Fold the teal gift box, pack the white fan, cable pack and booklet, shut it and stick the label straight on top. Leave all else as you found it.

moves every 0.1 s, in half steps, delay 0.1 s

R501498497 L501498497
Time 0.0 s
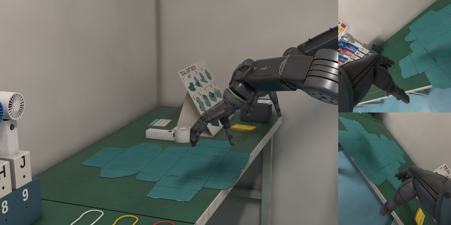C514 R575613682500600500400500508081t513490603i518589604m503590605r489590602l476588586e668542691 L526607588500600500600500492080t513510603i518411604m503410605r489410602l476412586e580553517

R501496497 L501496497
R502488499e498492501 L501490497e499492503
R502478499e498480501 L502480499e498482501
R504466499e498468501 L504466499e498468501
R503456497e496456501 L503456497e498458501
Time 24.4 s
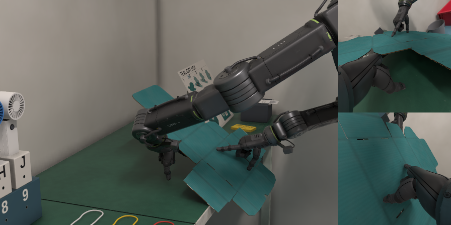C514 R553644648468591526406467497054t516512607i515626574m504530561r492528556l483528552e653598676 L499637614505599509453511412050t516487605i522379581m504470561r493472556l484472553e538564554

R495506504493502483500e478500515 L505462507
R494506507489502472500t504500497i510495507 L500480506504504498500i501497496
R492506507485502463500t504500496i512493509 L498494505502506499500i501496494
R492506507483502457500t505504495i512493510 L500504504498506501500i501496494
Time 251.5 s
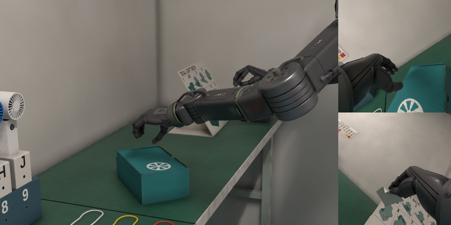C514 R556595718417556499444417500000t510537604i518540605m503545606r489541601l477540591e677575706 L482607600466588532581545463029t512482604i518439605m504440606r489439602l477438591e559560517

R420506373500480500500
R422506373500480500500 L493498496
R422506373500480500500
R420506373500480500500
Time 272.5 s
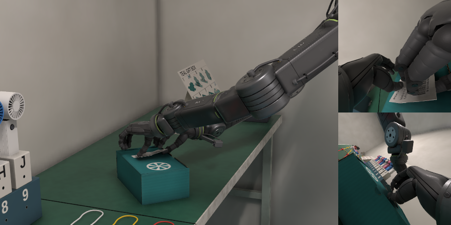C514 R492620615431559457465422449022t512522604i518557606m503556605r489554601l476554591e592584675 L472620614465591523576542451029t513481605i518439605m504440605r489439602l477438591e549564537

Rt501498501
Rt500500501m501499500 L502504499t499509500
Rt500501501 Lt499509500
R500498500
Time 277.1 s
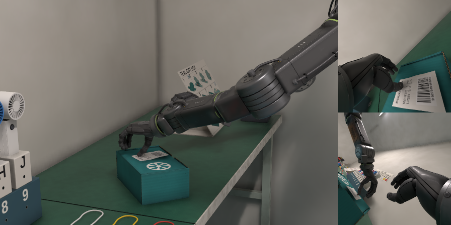C514 R504603647424536446484409462020t513523604i518556606m504555605r489556602l477558591e606583700 L472620614465591523576542451030t512482604i518439605m504440605r489439602l477438591e549564537

hold
hold
hold
hold
hold
Lt498507501
hold
hold
hold
Lt499507500
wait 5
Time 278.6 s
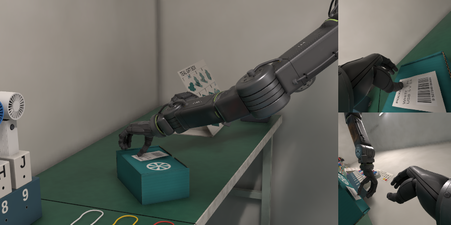C514 R504603647424536446484409462020t513523604i518556606m504555605r489556602l477558591e606583700 L472620614465591523576542451030t513482604i518439605m504440605r489439602l477438591e549564537

Lt498506501
hold
hold
hold
Lt499506500
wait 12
Lt498505501
hold
hold
hold
Lt499505501
hold
hold
hold
Lt499506500
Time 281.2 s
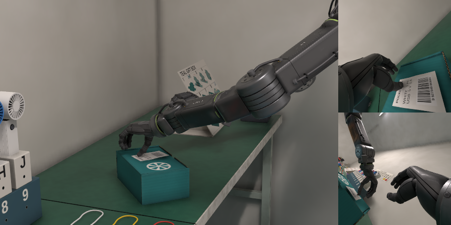C514 R504603647424536446484409462020t513523604i518556606m504555605r489556602l477558591e606583700 L472620614465591523576542451030t513482604i518439605m504440606r489439602l477438591e549564537

hold
hold
hold
hold
hold
hold
hold
hold
hold
hold
hold
hold
hold
hold
hold
hold
hold
hold
hold
hold
hold
hold
hold
hold
Lt498505501
hold
hold
hold
hold
hold
Lt499506500
hold
hold
hold
hold
hold
hold
hold
hold
hold
hold
hold
hold
Lt499505501
hold
hold
hold
hold
hold
hold
hold
hold
hold
hold
hold
hold
hold
hold
hold
hold
Lt498506500
hold
hold
hold
hold
hold
hold
Lt499505501
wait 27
Lt499506500
hold
hold
L502504499
hold
Lt499505501
hold
hold
hold
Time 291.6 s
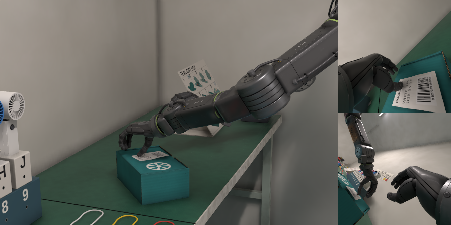C514 R504603647424536446484409462020t513523604i518556606m504555605r489556602l477558591e606583700 L472620614465591523576542451029t513482604i518439605m504440606r489439602l477438591e549564537

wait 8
Lt499505501
hold
hold
hold
hold
hold
Lt499506501
hold
hold
hold
hold
hold
hold
L500504500500506500500
L502504499500514500500
L502502501500520500500t500507500
L502504501501522502500
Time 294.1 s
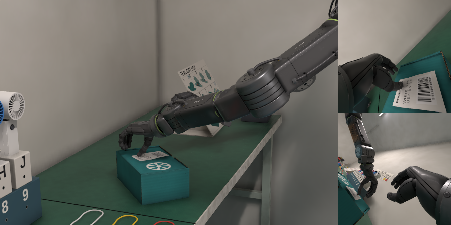C514 R504603647424536446484409462020t513523604i518556606m504555605r489556602l477558591e606583700 L472620614465591524575542449030t512482605i518439605m504440606r489439602l477438591e549563537

L502504501501524502500
L504504501500524500500
L504502501500520500500
hold
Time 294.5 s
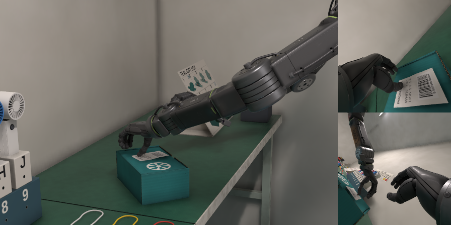C514 R504603647424536446484409462020t513523604i518556606m504555605r489556602l477558591e606583700 L473620615468591528568542440030t512482604i518439605m504440605r489439602l477438591e547559537

L502502499t500506501
hold
L502502499500502500500
hold
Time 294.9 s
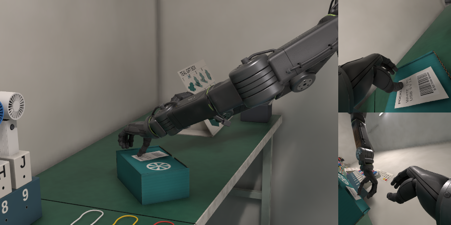C514 R504603647424536446484409462020t513523604i518556606m504555605r489556602l477558591e606583700 L473620615470591529565542436030t513482604i518439605m504440606r489439602l477438591e546557537

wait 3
L504504499
hold
L502494499t499505501
L502480499
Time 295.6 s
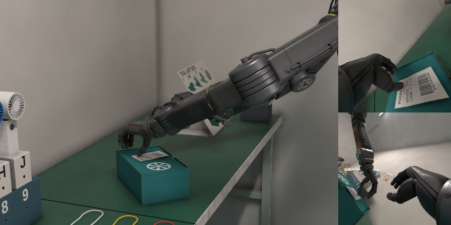C514 R504603647424536446484409462020t513523604i518556606m504555605r489556602l477558591e606583700 L473620615470591530564542436030t513482604i518439605m504440606r489439602l477438591e546557537

L507470502498500499500
L519472507489502491500t500499500
L531482512480504483500t501496499
L537490512474506476500
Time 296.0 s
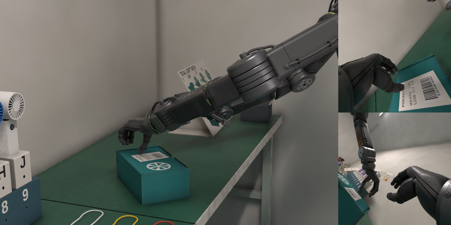C514 R504603647424536446484409462020t513523604i518556606m504555605r489556602l477558591e606583700 L473617615471592528565540435034t512486605i518439605m504440605r489439602l477438591e544553536

L539496512472506475500
L538498510469504473500t500499500
L538498510469504473500
Re497500497 L538496508469504473500e472380612
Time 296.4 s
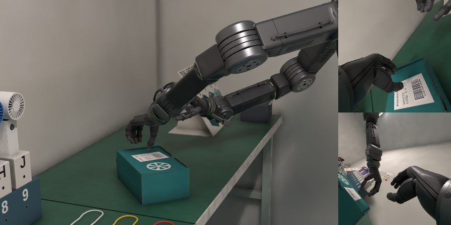C514 R504603647424536446484409462020t513523604i518556606m504555605r489556602l477558591e606583700 L480616618484597516566523429030t513483604i518439605m504440606r489439602l477438591e537538542

L533494507468504476500e485392613
L529492506469502478500e492424596
L531494508471502477500e498456567
L539496512472504475500e498492538
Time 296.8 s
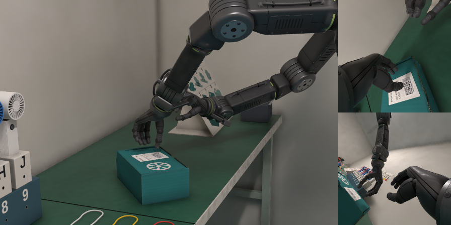C514 R504603647424536446484409462020t513523604i518556606m504555605r489556602l477558591e606584700 L485616619498600500567501425030t513482605i518439605m504440606r489439602l477438591e534522557

L541498513474506474500e498518515
L534498511482506480500
hold
hold
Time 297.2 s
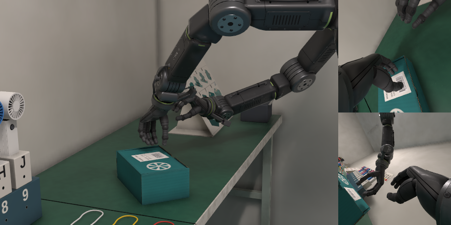C514 R504603647424536446484409462020t513523604i518556606m504555605r489556602l477558591e606583700 L491616620511598486564482425030t513482605i518439605m504440606r489439602l477438591e534521561

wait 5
L504498499
hold
hold
L503498497
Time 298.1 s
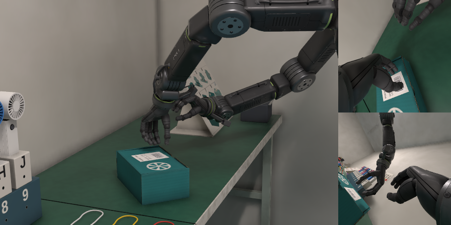C514 R504603647424536446484409462020t513523604i518556606m504555605r489556602l477558591e606583700 L492616620513598484563480425030t513482605i518439605m504440606r489439602l477438591e534522561

Lt500503500i499496501m500503498r500501499
L504498499t500511501i498487502m500515489r501511494l501505500
Lt500521500i496478500m501522474r501525479l504520491
Lt500524498i496478497m501519467r502525463l505529476
Lt500518498i497485497m501508474r500514466l503522464
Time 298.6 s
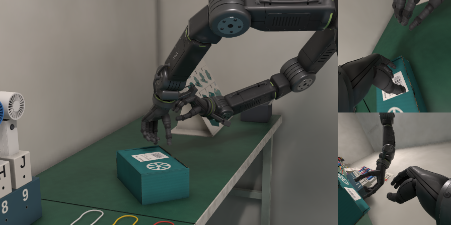C514 R504603647424536446484409462020t513523604i518556606m504555605r489556602l477558591e606583700 L492616620513598484563480425044t513497605i515421607m504459586r491459588l480452586e534521561

Lm501502484r500503478l501509471
Lm501500492r500500493
Ll501500496
Lm500500498r501500498l501500498
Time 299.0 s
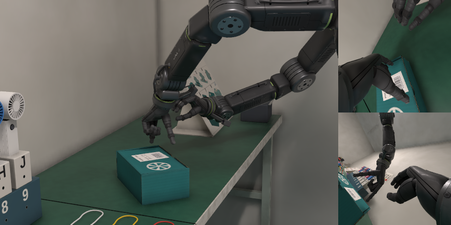C514 R504603647424536446484409462020t513523604i518556606m504555605r489556602l477558591e606583700 L492616620513598484563480425060t513510603i513411604m505463564r491467559l482468553e534521561

hold
hold
Lr500500498l500500499
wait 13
L504502499t500492501i499508501
L504504499t500489498i499514494e499516496
L504506499t500486492i500515489e498520494
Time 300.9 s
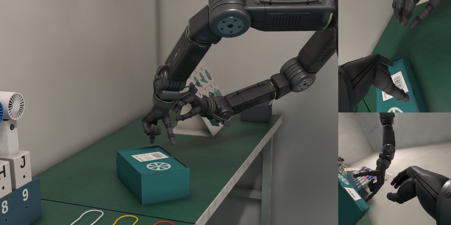C514 R504603647424536446484409462020t513523604i518556606m504555605r489556602l477558591e606583700 L492616620513598484563480425053t513506604i513416605m505463562r492467556l482468551e534521561

L504508499t500488487i500511487e500522494
L504508499t500490493i500502500r500499499l500499499e500522494
L504508499t500488498i501511498m500500498r500500498l500499498e500522494
L504508499t500499497i501502497m499500500r500499500l500499500e500522494
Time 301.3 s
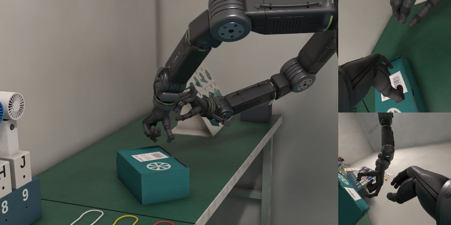C514 R504603647424536446484409462020t513523604i518556606m504555605r489556602l477558591e606583700 L492618620513598484563480425031t513490594i512429596m505463562r492466555l482467550e534524560

L504508499t500498500i501504499m500500499r500500499l501500500e500524494
L504508499t500505498i500496498m500500501r500500501l500500501e502524491
L504508501t500502498e501524496
hold
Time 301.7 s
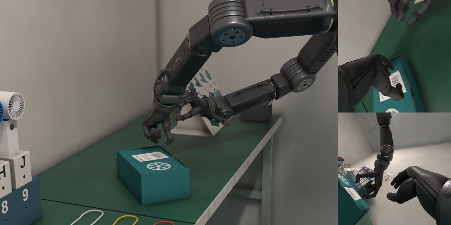C514 R504603647424536446484409462020t513523604i518556606m504555605r489556602l477558591e606583700 L492619620513598484563480425028t513489593i513433593m505463562r492466555l482467550e534527558

hold
hold
hold
L504508499
L504518499e502528499
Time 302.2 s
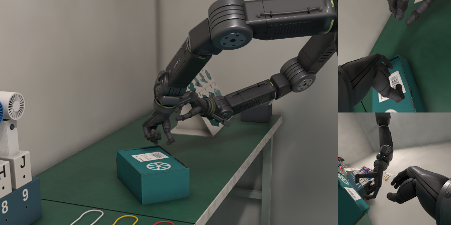C514 R504603647424536446484409462020t513523604i518556606m504555605r489556602l477558591e606583700 L492620620513598484563480425029t513490591i513432591m505463562r492466556l482467550e534528558

L502524499e502534501
L502524499e504536499
L502518499
L502512499500500500500
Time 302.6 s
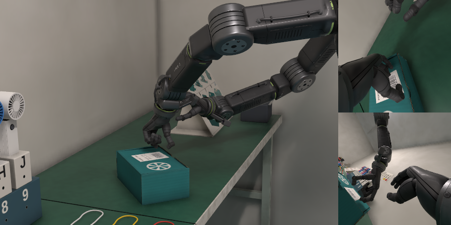C514 R504603647424536446484409462020t513523604i518556606m504555605r489556602l477558591e607584700 L492623620513598484563480425029t513490591i513432591m505463562r492466556l482467550e534532558

hold
hold
L504500499
hold
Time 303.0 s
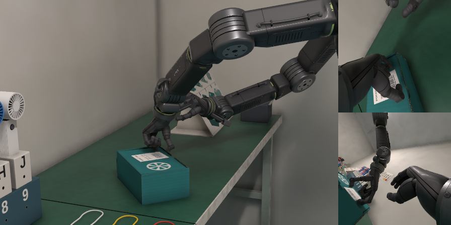C514 R504603647424536446484409462020t513523604i518556606m504555605r489556602l477558591e606584700 L492625620513598484563480425029t513490591i513432591m505463562r492466556l482467550e534534558

hold
L504500499
L503502497
hold
hold
Li499499501
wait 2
L503500497
hold
L505500494
L504500493e502506493
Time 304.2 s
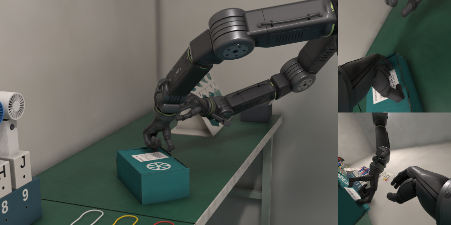C514 R504603647424536446484409462020t513523604i518556606m504555605r489556602l477558591e606583700 L492625620513598485563480425030t513490591i513432591m505463562r492466556l482467550e534534558

L506500492e503512489
L505500490e502516487
L505500490
L505500490
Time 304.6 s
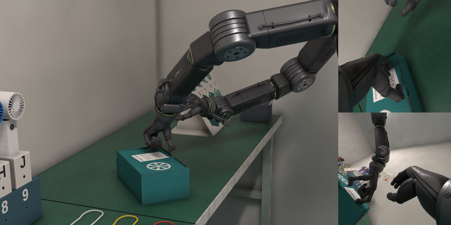C514 R504603647424536446484409462020t513523604i518556606m504555605r489556602l477558591e606583700 L493625619513598485563480425030t513490591i513431591m505463562r492466556l482467550e535535556

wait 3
Li500502501
L503500495i500503501
L504500493i500503500
Li500504500
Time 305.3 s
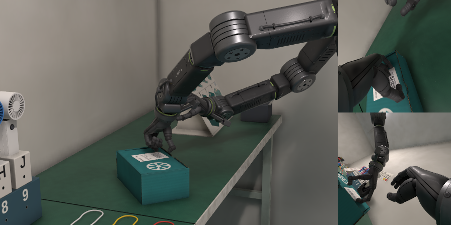C514 R504603647424536446484409462020t513523604i518556606m504555605r489556602l477558591e606584700 L493625619513598485563480425031t513490591i513429592m505463562r492466556l482467550e535536554

L504502493
L505500494
hold
hold
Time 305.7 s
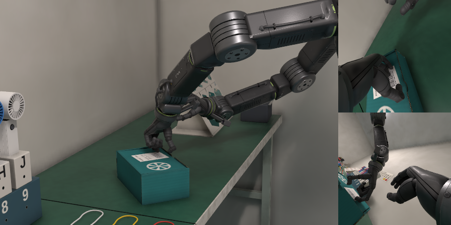C514 R504603647424536446484409462020t513523604i518556606m504555605r489556602l477558591e606584700 L493625618513598485563480425029t513490591i513433591m505463562r492466556l482467550e535535554

hold
L502480499t499502500i499497501
L499464498501498502500t500507506i499490508
L488458495507494509500t500510511i500485513
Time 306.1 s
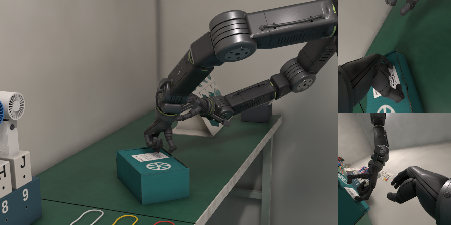C514 R504603647424536446484409462020t513523604i518556606m504555605r489556602l477558591e606584700 L493624617513598484563480425031t513491591i513431593m505463562r492466556l482467550e535535553

L475466493513488517500t499514512i501487511
L464474492519484524500t500510508i501494505
L457482489522482527500t501506502i500497500
L455486490525482528500t500502500
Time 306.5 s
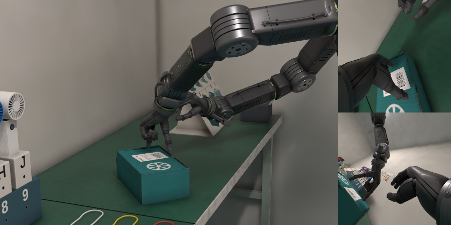C514 R504603647424536446484409462020t513523604i518556606m504555605r489556602l477558591e607584700 L488618617505600492569491428054t513506604i513415605m505463562r492466556l482467550e535532550

L454486490527480530500
L454486490527480530500
L452486491528480532500i500497499
L451488489526480532500
